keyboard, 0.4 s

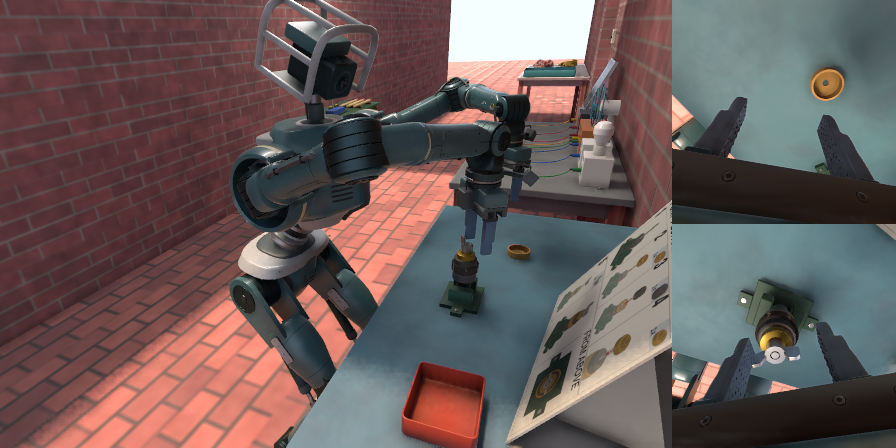R 266 397 765, 0 100 0, 14 0 -99, 61. L 409 392 1023, 0 100 -1, 34 -1 -94, 70. Base. Camera 544, -2 41 91, 100 5 0

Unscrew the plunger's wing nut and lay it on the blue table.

R> a41 r1 s20 e2
